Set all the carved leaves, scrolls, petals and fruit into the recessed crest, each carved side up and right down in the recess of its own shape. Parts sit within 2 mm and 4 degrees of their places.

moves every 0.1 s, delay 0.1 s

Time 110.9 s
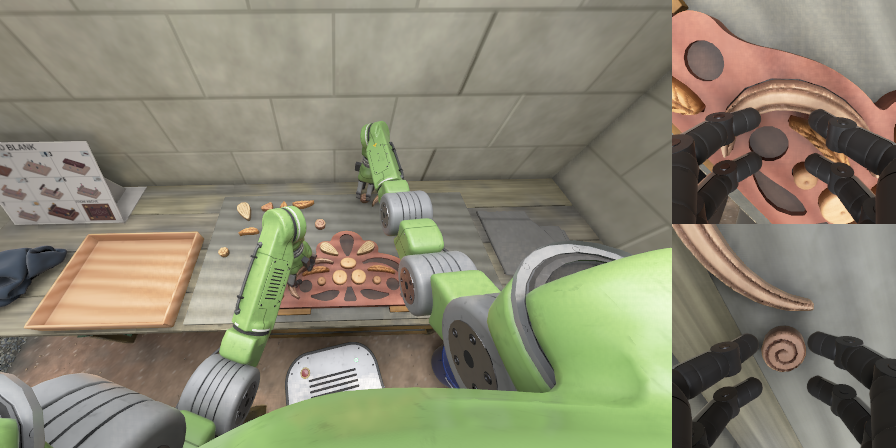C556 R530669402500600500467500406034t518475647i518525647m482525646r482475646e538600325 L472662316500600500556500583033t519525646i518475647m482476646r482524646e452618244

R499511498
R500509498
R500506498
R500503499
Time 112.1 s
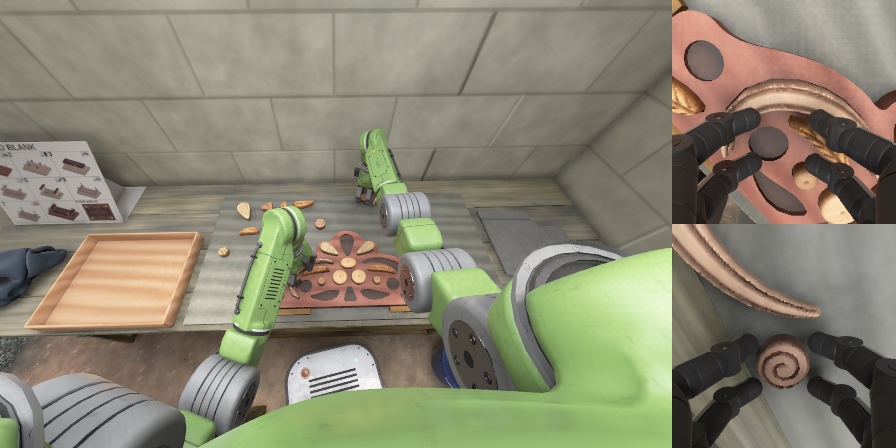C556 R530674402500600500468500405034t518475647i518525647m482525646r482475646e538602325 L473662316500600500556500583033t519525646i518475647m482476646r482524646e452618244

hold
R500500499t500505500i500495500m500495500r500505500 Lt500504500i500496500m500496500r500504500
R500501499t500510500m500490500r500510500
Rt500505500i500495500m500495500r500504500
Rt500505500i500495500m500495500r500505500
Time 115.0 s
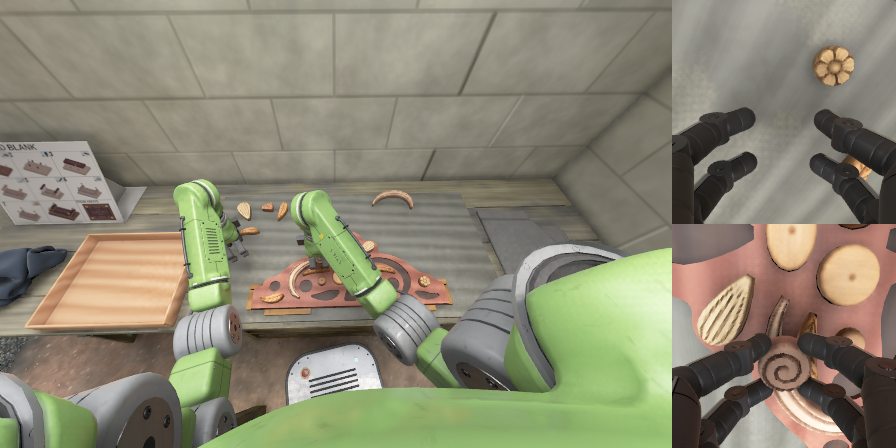C556 R484662322501600501512501401017t519484646i518518646m482517646r482484646e535619267 L415665340501600500442500582041t519528646i518472647m482472646r482528646e438620268

R480504464499494501500 L476499510500485501500
R486503473499495500500 L483499507501489501500
R491503481499497500500 L489499504501493501500
R495502488 L494499502500496501500
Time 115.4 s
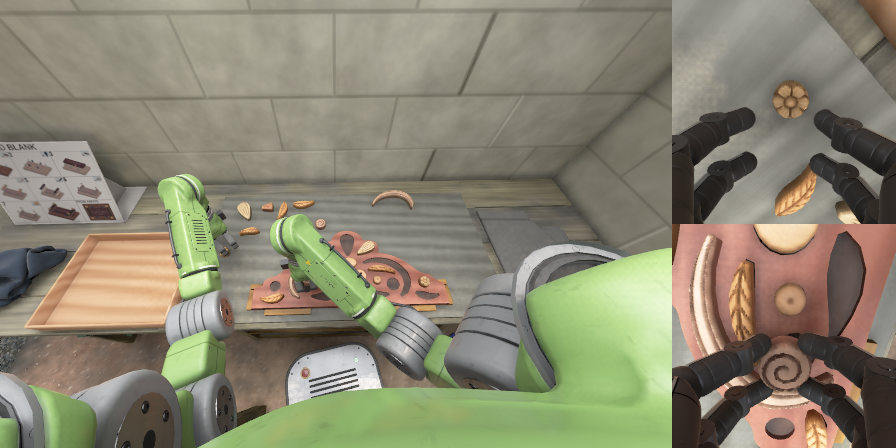C556 R477664310500600501519501402017t519484646i518518646m482517646r482484646e536620263 L406665343500600500429500570041t519528646i518472647m482472646r482528646e434619273

R498500494
L500499499
hold
hold
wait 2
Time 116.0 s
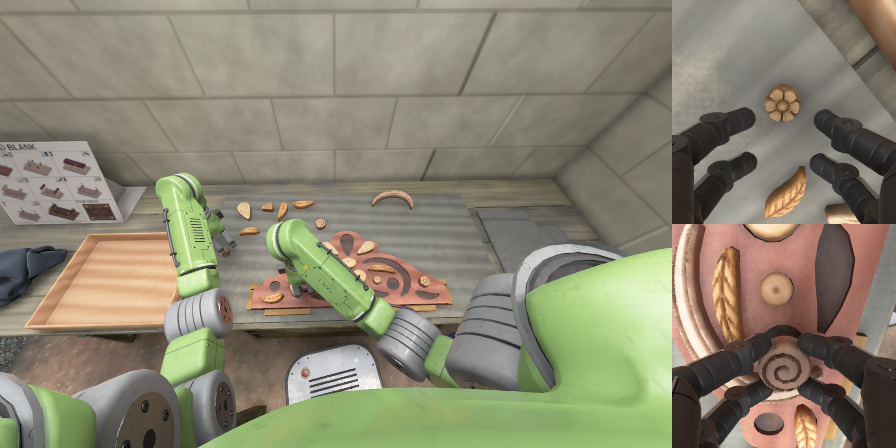C556 R477664309500600500519500402017t519484646i518517646m482517646r482484646e536621263 L405665343500600500428500569041t519528646i518472647m482472646r482528646e434619274

R501500500500499500500 L502499499
R501501500
hold
hold
hold
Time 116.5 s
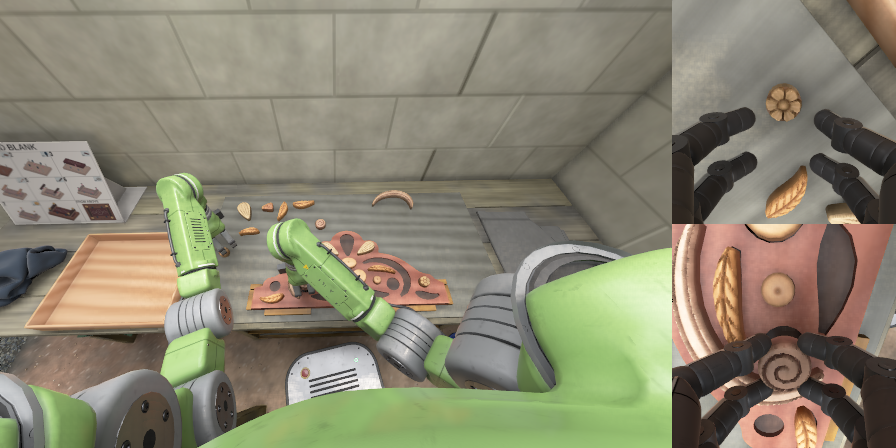C556 R477664309500600500520500402017t519484646i518517646m482517646r482484646e535621263 L405665343500600500428500569041t519528646i518472647m482472646r482528646e434619273

R501503500500499500500 L502505499501502500500
R501507500500498500500 L502511499501504500500
R501509499500498500500 L502513499500504500500
R501509499500498501500 L502511500500503500500
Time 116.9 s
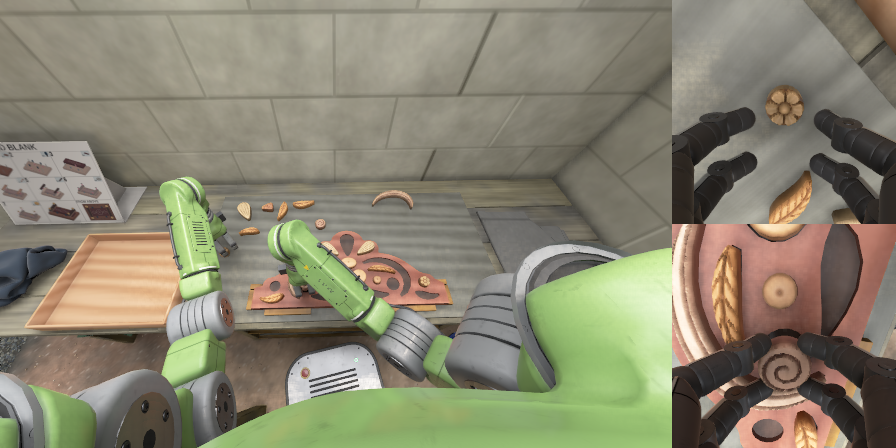C556 R477667309501600500522500403017t519484646i518517646m482517646r482484646e536622263 L406669343500600500431500572041t519528646i518472647m482472646r482528646e434621273

R501507500 L501511499
R501506499 L501510499
R501504499 L501507499
R501503499 L501504499
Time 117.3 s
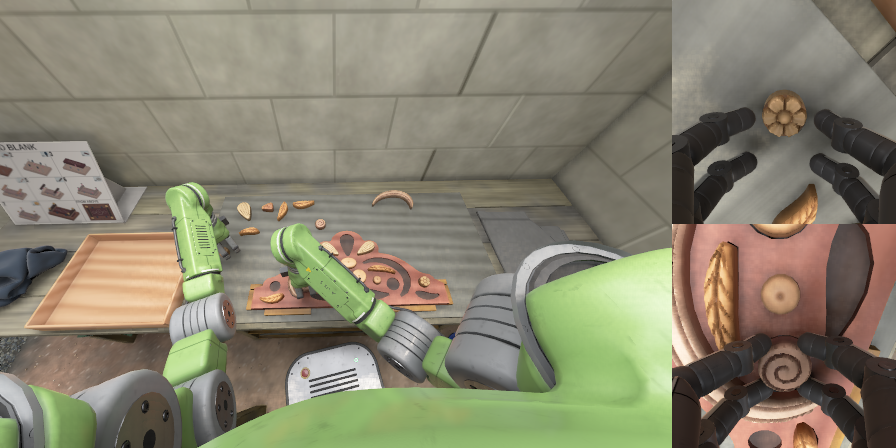C556 R477670309500600500523500403017t519484646i518517646m482517646r482484646e536624262 L406674343500600500432500573041t519528646i518472647m482472646r482528646e434623272

hold
hold
hold
R501500499t500505498i500493498m500492497r500507498 L501500499t500495500i500506500m500505500r500495500
R501501499t500499500i500499500m500499500r500501500 L501501499t500490500m500510500r500490500
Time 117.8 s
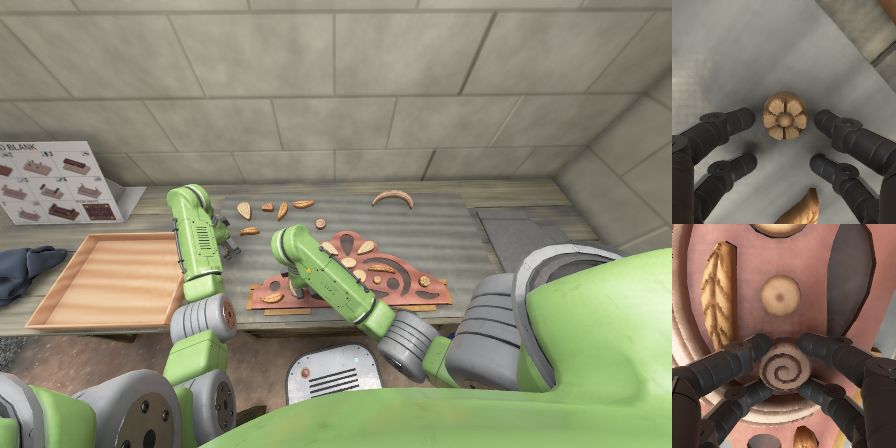C556 R477670309500600500523500403018t519484646i518518646m482517646r482483646e536624262 L406674343500600500432500573039t519527646i518472647m482473646r482528646e434623272

Ri500501500m500501500r500499500 Lt500496500m500504500r500495500
Rt500499500i500502500m500502500r500499500 Lt500495500i500506500m500505500r500495500
Rt500498500i500503500m500502500r500498500 Lt500498499i500505498m500502499r500498499
Rt500497500i500503500m500503500r500498500 Lt500493497i500511496m500509497r500491497
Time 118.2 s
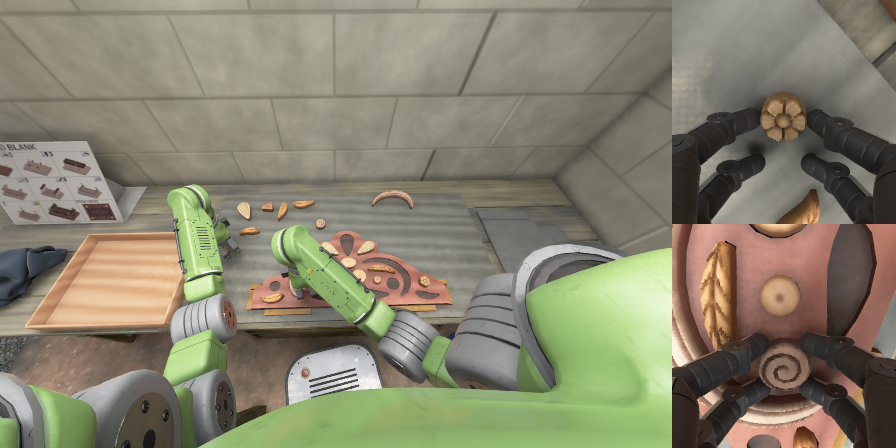C556 R477671309500600500523500403022t519482646i518520646m482519646r482481646e536624262 L406675343500600500432500573030t519522647i518476647m482479646r482520646e434623272

Rt499493500i500507500m500506500r500494500 Lt500489496i500517494m500514495r500486495
Rt499492500i500507500m500507500r500493500 Lt500487496m500513495r500487495
Rt499493500i500507500m500507500r500492500 Li500517494m500509497
R500499499t500495500i500505500m500506500r500494500 L501498500r500496499
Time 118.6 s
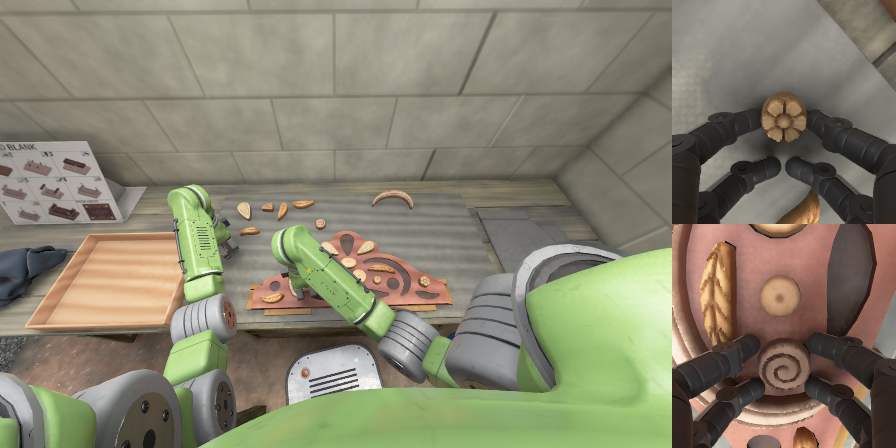C556 R477671309500600500523500403036t518474646i518526646m482525646r482475646e536624262 L406675343500600500432500573027t519521646i518478646m482493641r482507641e434623272

R500495499t500499501i500502501m500502501r500497501 L501491500
R500489500t500503500i500495500m500496500r500505500 L500484499m500501500
R501485500t500509498i500488497m500488497r500513497 L500479499
R502484500t500512497i500482495m500482495r500519495 L502477498
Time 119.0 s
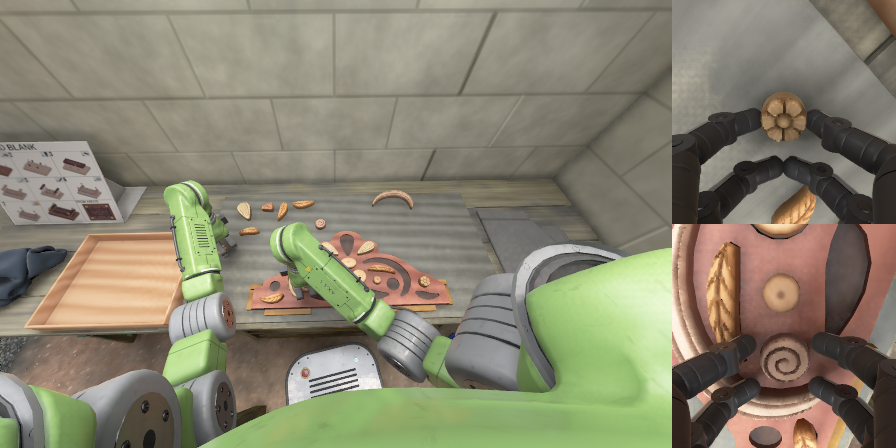C556 R477667309499600500523500403031t518476646i518523646m482523646r482478646e536622263 L406669343500600501432500573027t519521646i518478646m482493642r482507642e434621273

R508486503500503499500t500499501i500502501m500503501r500497501 L508479494500496500500
R517489509500507499500 L516484489500492500500
R528492516500511500500 L526490483500487500500
R537496522500515500500m500504501 L534494478499483499500t500489496i500516495m500501500r500499500
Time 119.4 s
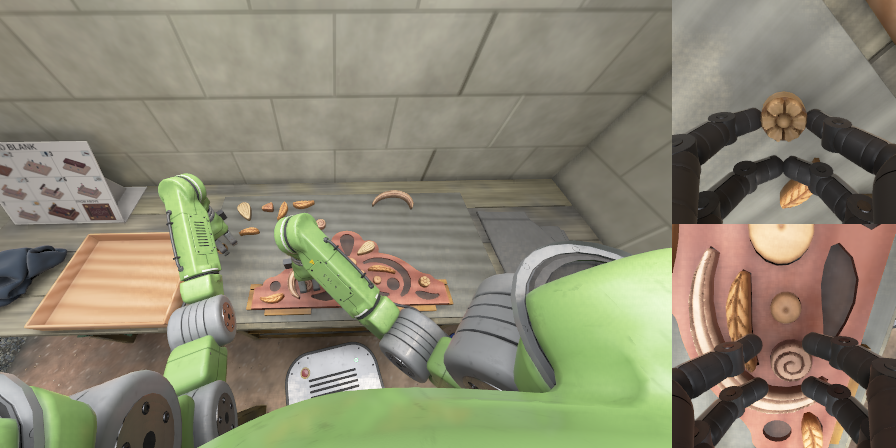C556 R484662314500600500514500401032t518476647i518524646m482524646r482477647e538620262 L412662339500600501423499564027t519521646i518478646m482493642r482507642e438620268

R545498527500518500500t500499500e505501500 L542497473499479499500e518504473
R550499530501520500500 L547499470500476500500
R553500531501521499500 L548501469500475500500
R552500531500521499500 L547502469499476499500
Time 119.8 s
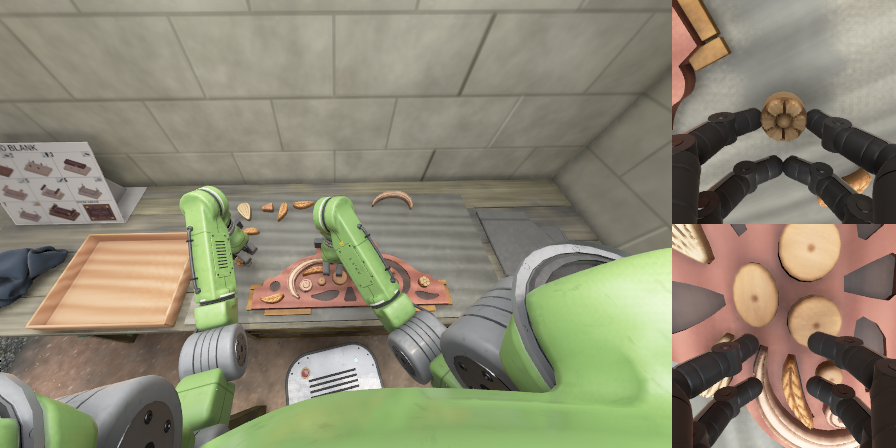C556 R505662327499600500484500401034t518475647i518525647m482525647r482475647e541621262 L431662327499600501406499534027t519521646i518478646m482493642r482507642e445625254

R546500529500520499500e503495508 L543503472499478499500r500500499
R540500525501517499500 L537504476499480499500i500515496m500500499
R532499520501513499500 L529505480499484499500
R524500514500510499500 L522505484499488499500i500516495
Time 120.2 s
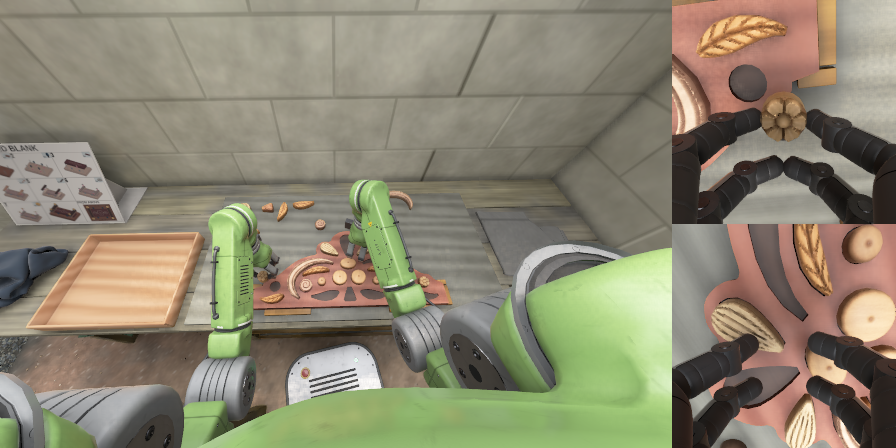C556 R522662338499600499459499409034t518475647i518525647m482525647r482475647e542620267 L447663316499600501400499505028t519521646i518477647m482493642r482507641e449628244

R516500509501507499500 L515504490499492499500t500488496i500517494m500502500r500499500
R509500505501504499500 L509502494500496499500i500518494r500498500
R504499502 L504501496
R501499500
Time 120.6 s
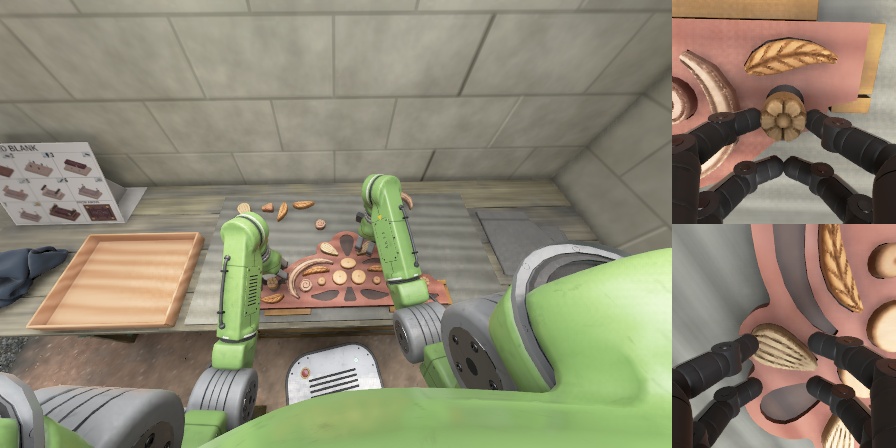C556 R527662341500600500453500412034t518475647i518525647m482525647r482475647e543620268 L452665313500600501400500498027t519521646i518477647m482493642r482507642e449630241

L500500499499500500500t500489496i500517494
Li500516495m500500499r500499500
hold
Lt500490497m500499500r500501500
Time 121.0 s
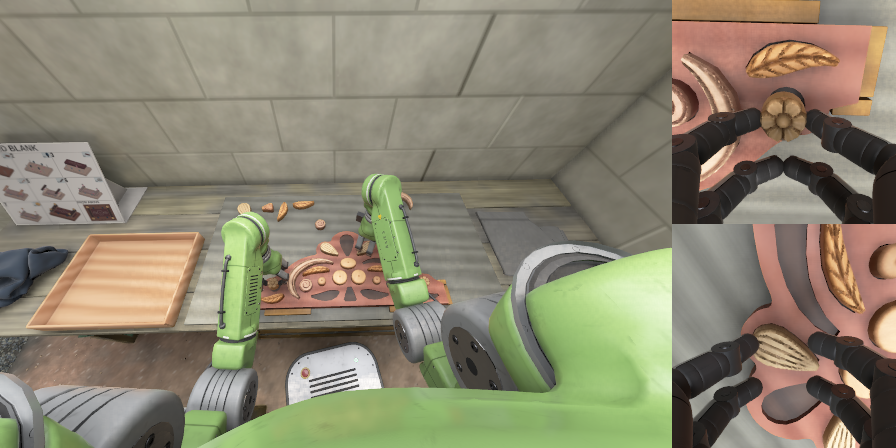C556 R527662341500600500453500412034t518475647i518525647m482525647r482475647e543620268 L452665313500600500400500498027t519521646i518477647m482492642r482507642e450630241

hold
Lt500489497m500501500r500499500
R499499499 L499499500
hold
L500500499
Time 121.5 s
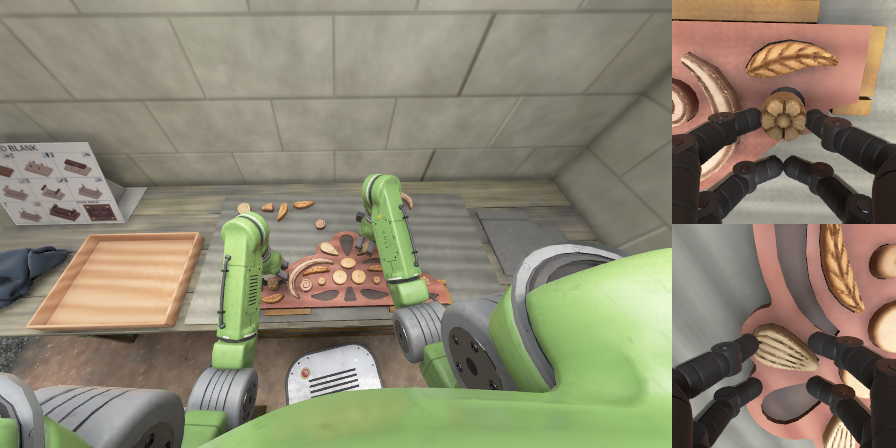C556 R527662341500600500453500412034t518475647i518525647m482525647r482475647e543620268 L452665313500600500400500498027t519521647i518477647m482492642r482507642e450629242

Lt500490497i500514496m500499501r500501500
Lt500491497i500513496r500502500
L500501499i500512497m500498501r500503501
L499505500501499500500t500492497m500498501r500503501
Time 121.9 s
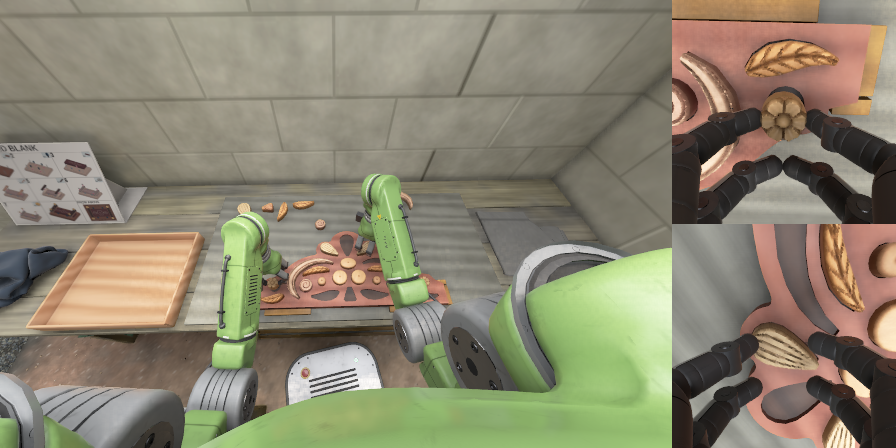C556 R527662341500600500453500412034t518475647i518525647m482525647r482475647e543620268 L452665313500600500400500498028t519521647i518477647m482491643r482508642e450630241

L499509500
L499510500500499500500e500505500
L500509500e500501499
L500508499t500491497i500514495m500501499r500499499e500501498
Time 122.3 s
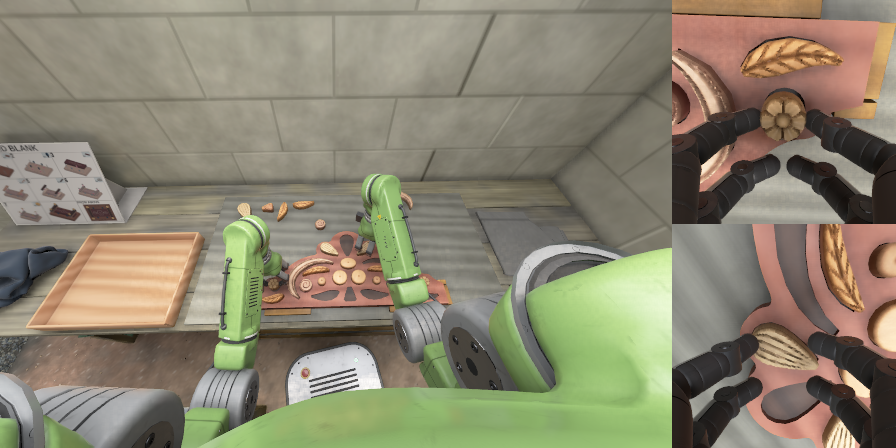C556 R527662341500600500453500412034t518475647i518525647m482525647r482475647e543620268 L452669314500600500400500496028t519521646i518477647m482490644r482510643e449632241

L500506499t500490497i500515495m500502499r500498499e500501498
L500504499e500501499
L500502499i500515495m500502499r500498499e500500499
L500501499t500489496
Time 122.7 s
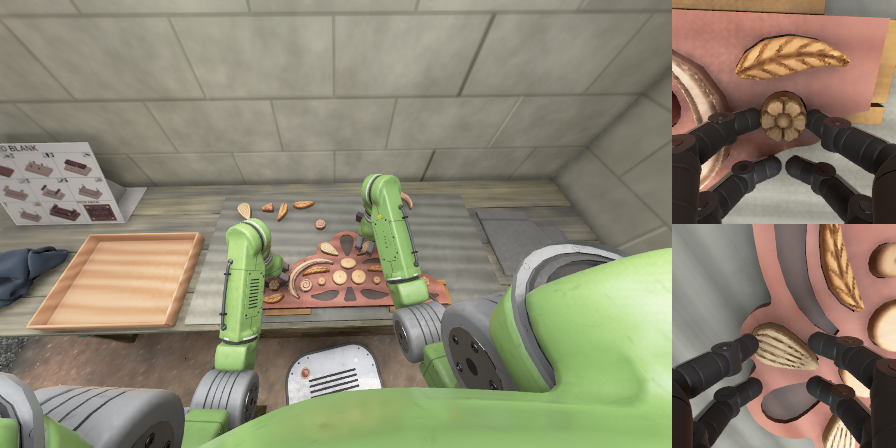C556 R527662341500600500453500412034t518475647i518525647m482525647r482475647e543620268 L452671314500600500400500496028t519521646i518477646m482491643r482509642e449632240

Lr500499500
Lt500490496i500514496
hold
Lt500495498i500508498
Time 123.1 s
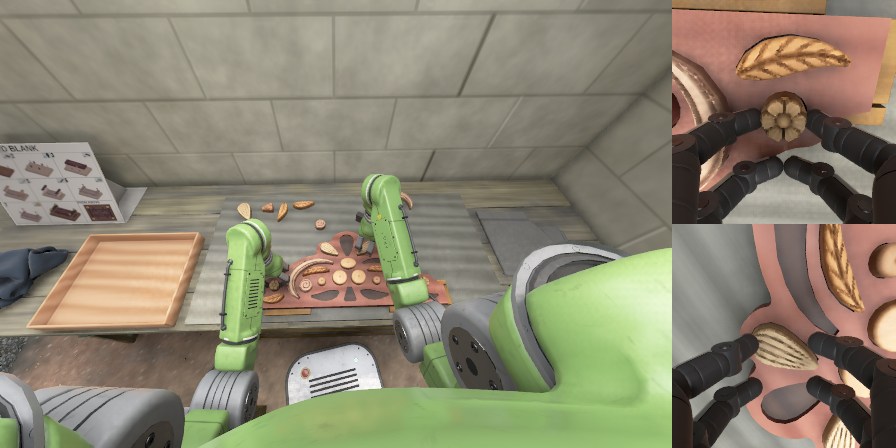C556 R527662341500600500453500412034t518475647i518525647m482525647r482475647e543620268 L452672314500600500400500496027t519521646i518478646m482492642r482508642e449632241

L500501499t500500501i500501500
Lt500501500i500499500m500499500r500501500
Lt500501500i500498500m500498500r500502500
Lt500502500i500498500m500497500r500503500
Lt500503500i500497500m500496500r500504500
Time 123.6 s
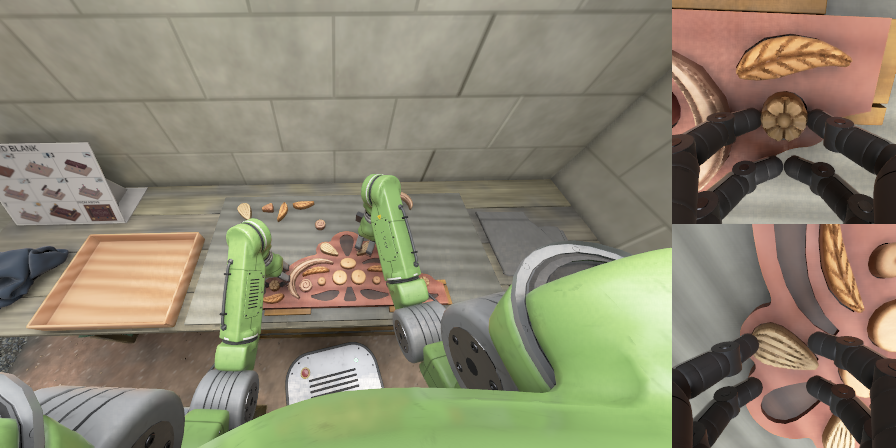C556 R527662341500600500453500412034t518475647i518525647m482525647r482475647e543620269 L452672314500600500400500496030t519523646i518476646m482491642r482509642e449632241

Lt500507500i500492500m500487502r500513502
Lt500508500i500491500m500485503r500514503
Lt500508501i500491501m500487504r500513504
Li500493501m500492502r500508502
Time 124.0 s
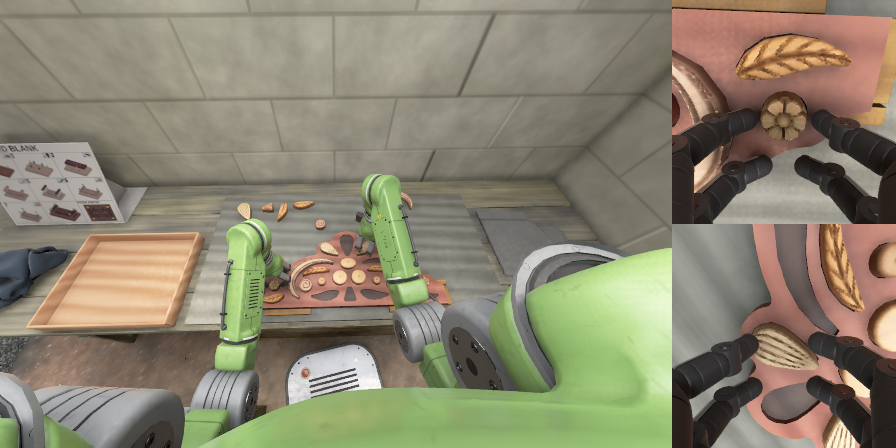C556 R527662341500600500453500412034t518475647i518525647m482525647r482475647e543620268 L452672314500600500400500496041t519529646i518472646m482479644r482521645e449632241

Li500493501m500496501r500505501
Lt500501500i500499500r500501500
Lt500495499i500506499m500505499r500495499
Lt500491498i500511498m500511498r500489498
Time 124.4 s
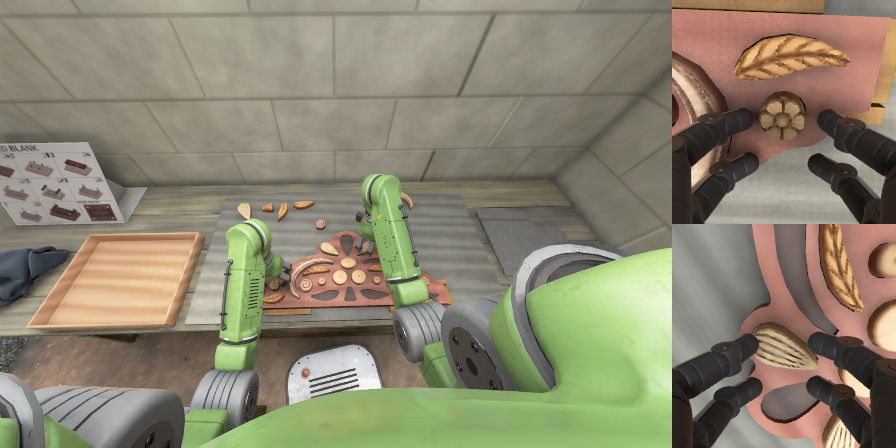C556 R527662341500600500453500412034t518475647i518525647m482525647r482475647e543620268 L452672314500600500400500496043t519531646i518472646m482474646r482526646e449632241

L500498499t500489498i500514497m500513497r500487497
L500493499t500501501i500497501m500494501r500506501
L500487499i500493502
L500483499t500505501i500492502
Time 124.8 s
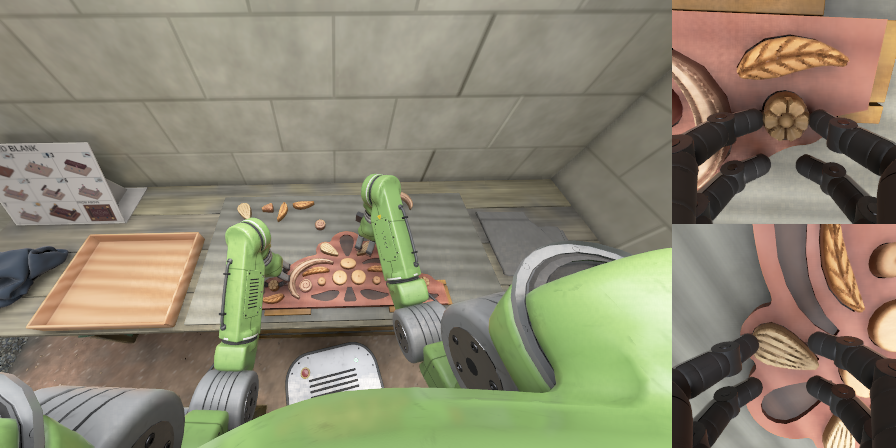C556 R527662341500600500453500412034t518475647i518525647m482525647r482475647e543620268 L452669314500600500400500496035t519527646i518475646m482476645r482523646e449631241

L500484503t500502500i500496501
L499487512500501500500i500499500
L498491524500503500500t500499500i500501500
L498495535500504500500
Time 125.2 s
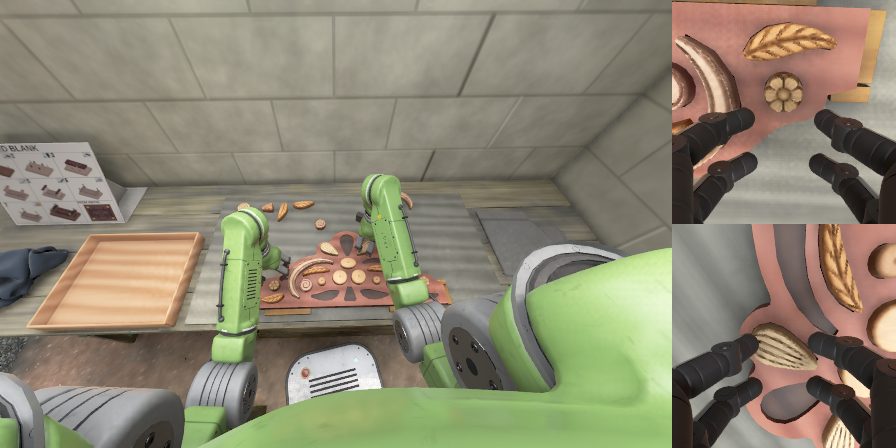C555 R527662341500600500453500412034t518475647i518525647m482525647r482475647e543620269 L451663320500600500400500498041t519528646i518471647m482472646r482528646e450627248

L497497545500504500500
L496498553501505500500
L496498557501506500500
L496498557501506500500
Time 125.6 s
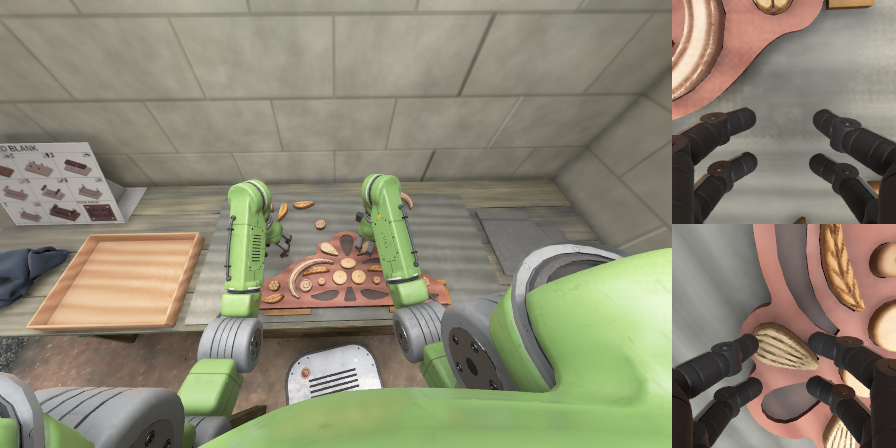C556 R527662341500600500453500412034t518475647i518525647m482525647r482475647e543620268 L450663342500600499400500506039t519528647i518472647m482472646r482528646e449623269

L496499557502506500500
L496500558502506500500
L496501555502506500500
L497503549502506500500
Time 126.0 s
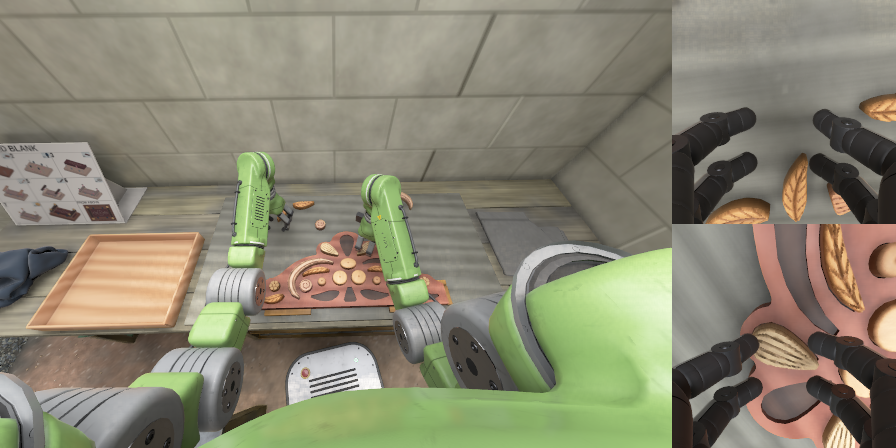C556 R527662341500600500453500412034t518475647i518525647m482525647r482475647e543620268 L448663367500600499401500515039t519528647i518472647m482472646r482528646e449615292

L497505539502504500500
L498504530502503500500
R500499498 L499503521502502500500
L499502513502501500500
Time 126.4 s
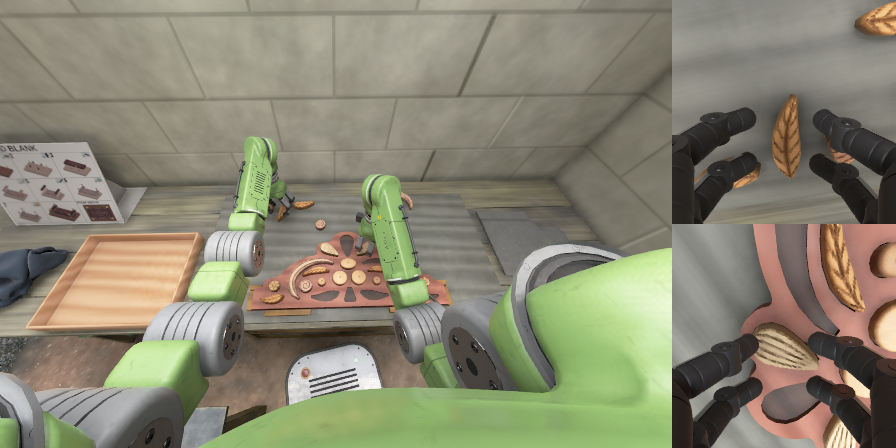C556 R527662340500600500453500412034t518475647i518525647m482525647r482475647e543620267 L447665381500600499402500521039t519528647i518472647m482472646r482528646e448604304

L499501506
hold
hold
hold
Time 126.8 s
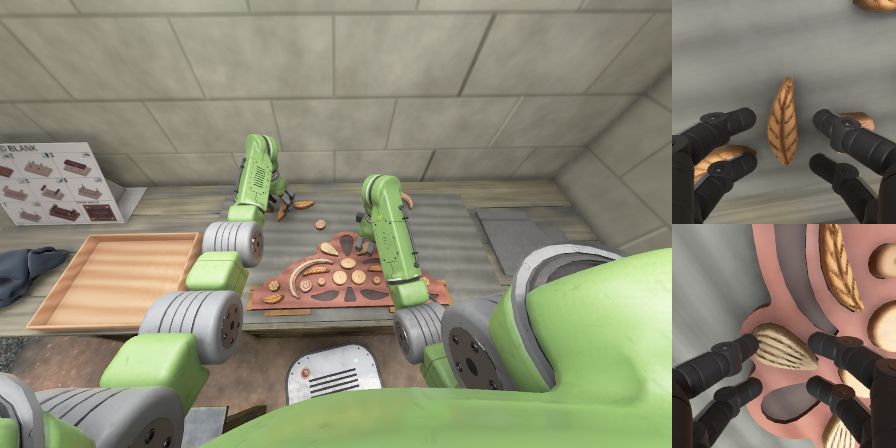C556 R527662340500600500453500412034t518475647i518525647m482525647r482475647e543620267 L447666383500600500402500521039t519528647i518472647m482472646r482528646e448602306

hold
L500506498500501500500
L500512498
L500514498
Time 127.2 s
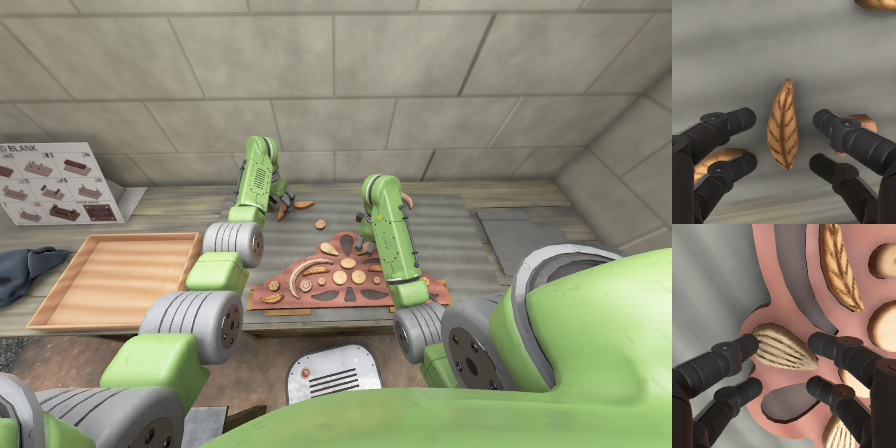C556 R527662340500600500453500412034t518475647i518525647m482525647r482475647e543620267 L447669383500600500402500522039t519528647i518472647m482472646r482528646e448603306

L500512498501501500500
L500511498
L500510499
L500507499
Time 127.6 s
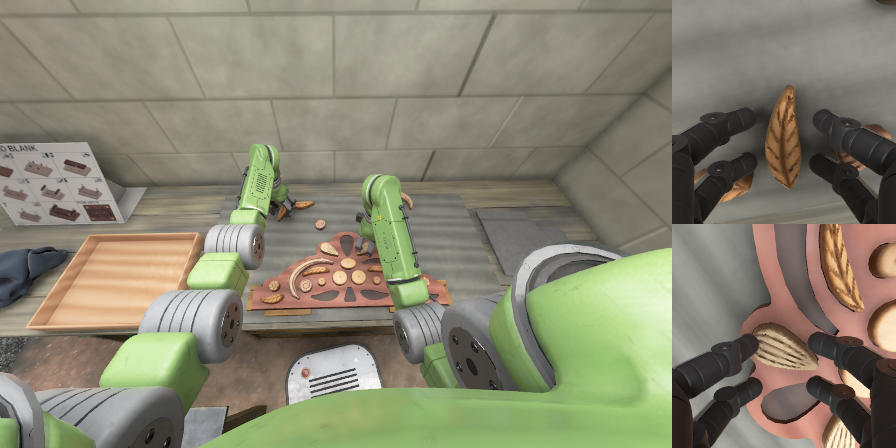C556 R527662340500600500453500412034t518475647i518525647m482525647r482475647e543620267 L447674383500600500403500523039t519528647i518472647m482472646r482528646e448604306

L500504498
Le499491503
L499500498
Le500491504
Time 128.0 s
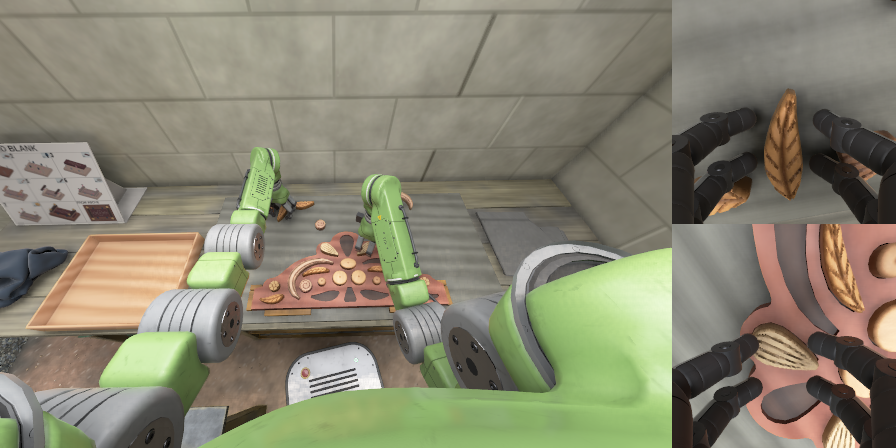C556 R527662340500600500453500412034t518475647i518525647m482525647r482475647e543620267 L447676383500600500403500523039t519528647i518472647m482472646r482528646e448604306

hold
hold
L500500498t500497500i500503500m500502500r500498500
Lt500492500i500509500m500507500r500492500
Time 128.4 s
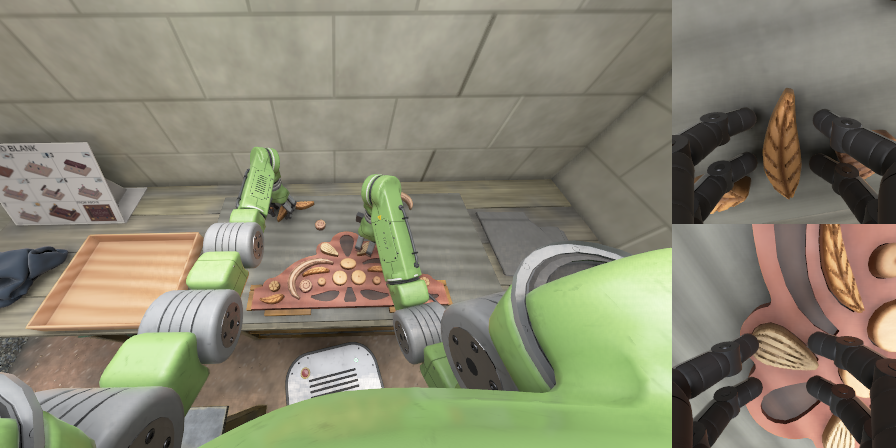C556 R527662340500600500453500412034t518475647i518525647m482525647r482475647e543620267 L447676383500600501403500523038t519527647i518473647m482472646r482528646e448603306

L500500498t500488500i500512500m500511500r500489500
Lt500488500i500512500m500511500r500489500
Lm500507501r500492501
Lt500500499i500503498m500504498r500496498
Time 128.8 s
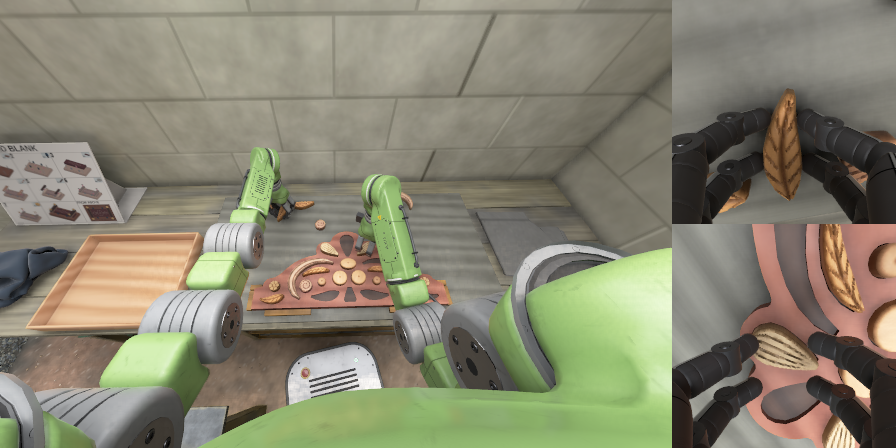C556 R527662340500600500453500412034t518475647i518525647m482525647r482475647e543620267 L447676383500600501403500523015t519515647i518484647m482479647r482521648e448603306

Lt500497497i500508495m500510495r500489495
Lt500492495i500514493m500517493r500483492
L500499499i500512495m500515494
Li500510496
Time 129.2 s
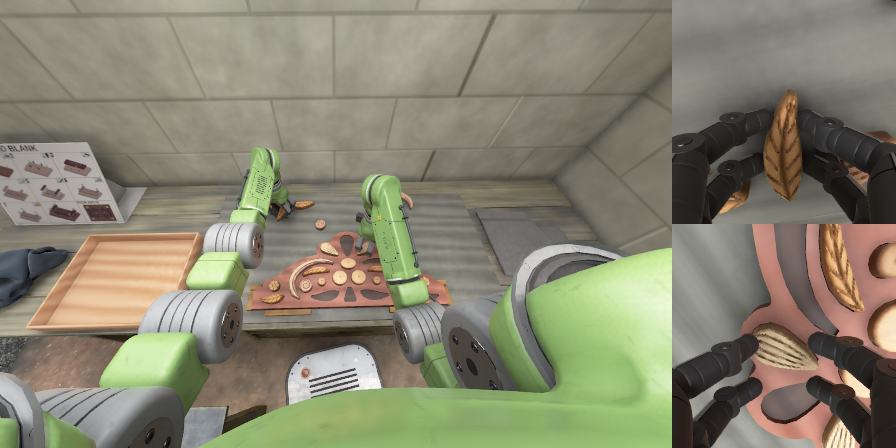C556 R527662340500600500453500412034t518475647i518525647m482525647r482475647e543620267 L447676383500600501403500523013t519515645i518485645m482480646r482520646e448603306

Lt500493497m500515495
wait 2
L500498498
L500491498
L500484499
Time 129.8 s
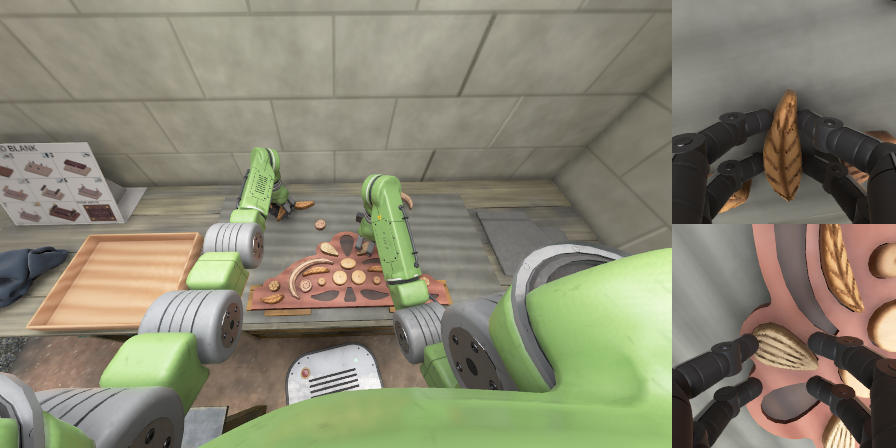C556 R527662340500600500453500412034t518475647i518525647m482525647r482475647e543620267 L447675383500600501403500523013t519515645i518485645m482480646r482520646e448603305

L500479498
R501499500 L500476497
R505499505500502500500 L504479490499503500500
R510500512500503500500 L509484481500508500500
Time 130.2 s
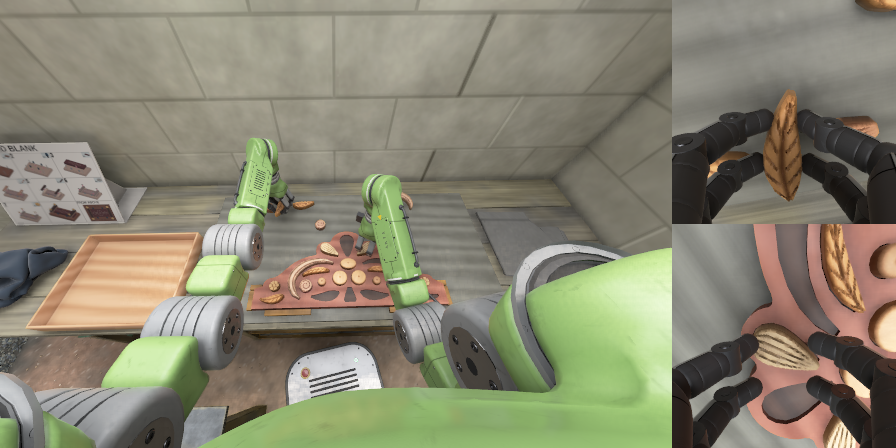C556 R528662342500600500452500412034t518475647i518525647m482525647r482475647e543620269 L448665382500600501403500524013t519515645i518485645m482480646r482520646e449603304

R516500521500504500500 L516491468500513500500
R522500529500506500500 L522495458499517500500
R528500536501508500500 L527498449499521500500
R532501540501509500500 L530499443499524500500
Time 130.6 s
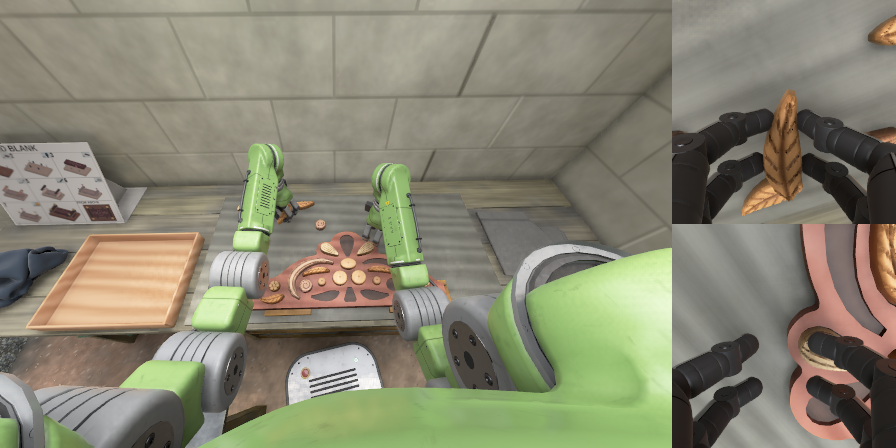C556 R537663354500600499445499417034t518475647i518525647m482525647r482475647e544619280 L457663365500600501412499547013t519515645i518485645m482480646r482520646e452614288

R533501542501509500500 L531500441499525500500
R533501542501509499500 L531501441499525500500
R532502542501508499500 L531501441498525501500
R532502543501509500500 L531501440498525501500
